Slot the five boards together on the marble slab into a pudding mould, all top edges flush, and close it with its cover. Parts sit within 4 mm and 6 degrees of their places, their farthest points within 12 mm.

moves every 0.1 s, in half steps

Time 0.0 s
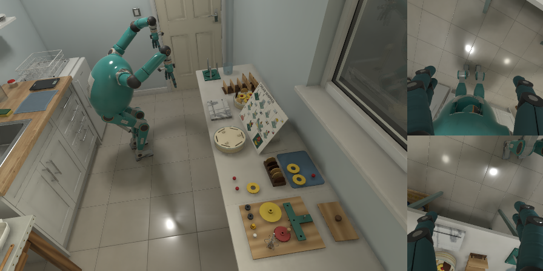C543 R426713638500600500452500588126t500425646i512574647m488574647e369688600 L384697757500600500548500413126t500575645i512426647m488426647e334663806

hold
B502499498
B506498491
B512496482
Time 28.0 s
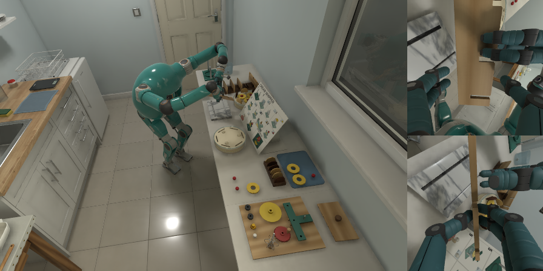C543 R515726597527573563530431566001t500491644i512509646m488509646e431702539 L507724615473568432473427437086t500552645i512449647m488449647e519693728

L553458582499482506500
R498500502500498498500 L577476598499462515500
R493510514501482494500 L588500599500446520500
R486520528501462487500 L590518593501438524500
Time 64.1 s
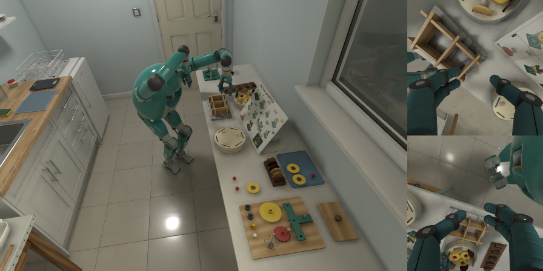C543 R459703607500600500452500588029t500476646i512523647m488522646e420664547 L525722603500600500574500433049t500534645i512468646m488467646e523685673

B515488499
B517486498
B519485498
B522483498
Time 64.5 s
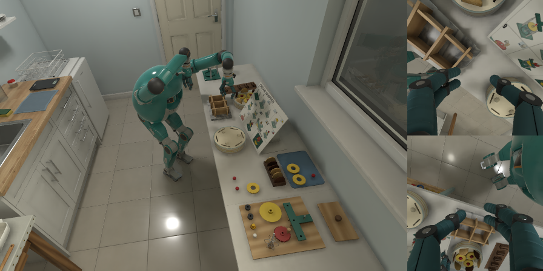C543 R461703599500600500453500588029t500476646i512523647m488522646e422664537 L527722594500600500574500433049t500534645i512468646m488467646e525685664

B525480498
B527478497
B529476497
B531475497
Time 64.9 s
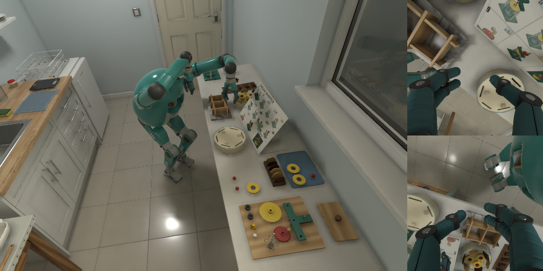C543 R464703582500600500454500589029t500476646i512523647m488522646e425664523 L531722577500600500573500432049t500534645i512468646m488467646e529685648

B533474497
B535472496
B536470496
B538468496
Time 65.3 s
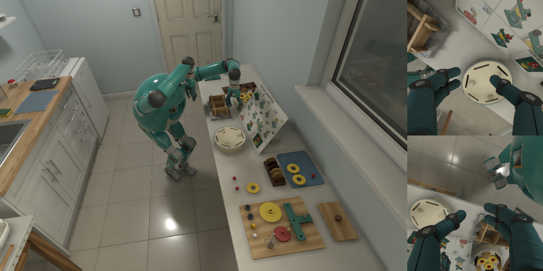C543 R468703563500600500455500589029t500476646i512523647m488522646e428664503 L535722557500600500573500431049t500534645i512468646m488467646e534685628

B540467496
B542466496
B543465496
B544464495
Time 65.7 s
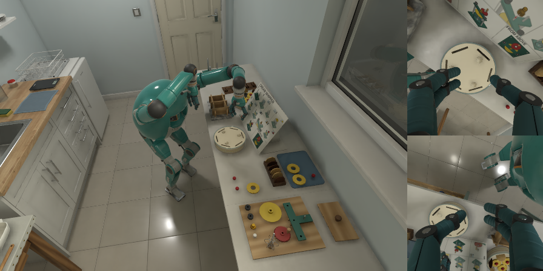C543 R472703542500600500455500590029t500476646i512523647m488522646e432664480 L538722535500600500572500430049t500534645i512468646m488467646e539685603

B545464495
B546463495
B547461495
B548461495
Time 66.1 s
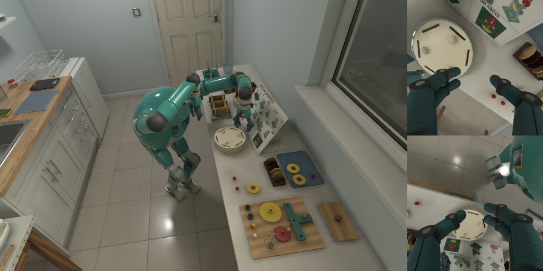C543 R477703512500600500457500590029t500476646i512523647m488522646e435664454 L544722505500600500571500429049t500534645i512468646m488467646e545685575

B549460495
B549460495
B549460495
B549460495
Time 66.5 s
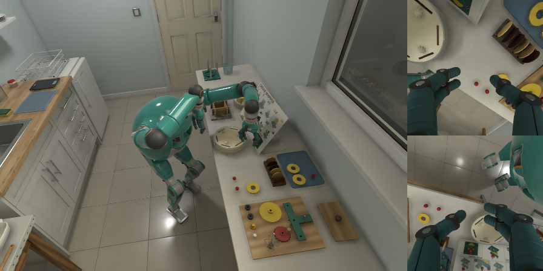C543 R481703487500600500458500591029t500476646i512523647m488522646e439664426 L547722479500600500570500428049t500534645i512468646m488467646e550685546

B550460495
B550460495
B549460495
B548460495
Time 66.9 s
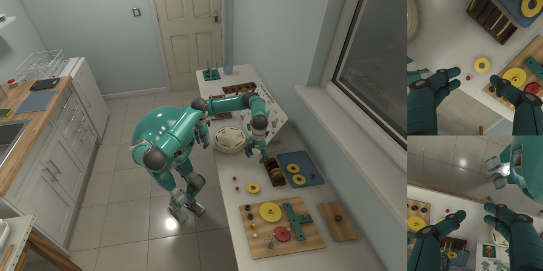C543 R486703455500600500460500592029t500476646i512523647m488522646e442664398 L552722445500600500568500427049t500534645i512468646m488467646e555685516

B548461495
B547462496
B546462496
B546463495
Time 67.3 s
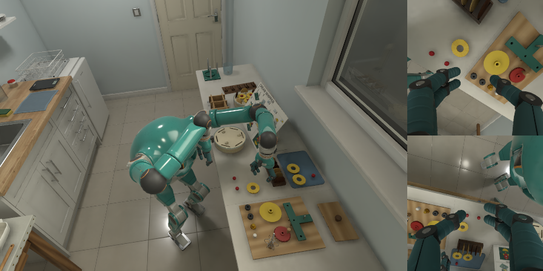C543 R489703431500600500461500592029t500476646i512523647m488522646e445664372 L555722420500600500568500426049t500534645i512468646m488467646e559685488

B545464495
B543465496
B541466496
B540467496
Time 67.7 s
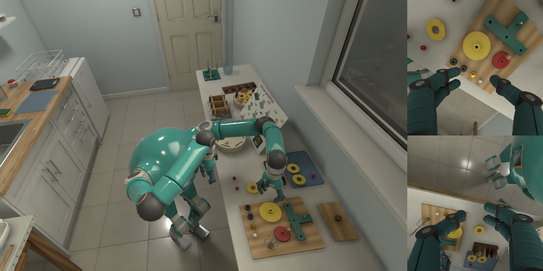C543 R492703402500600500462500593029t500476646i512523647m488522646e447664347 L558722391500600500566500425049t500534645i512468646m488467646e563685462

B539469496
B537471496
B535472496
B533473497
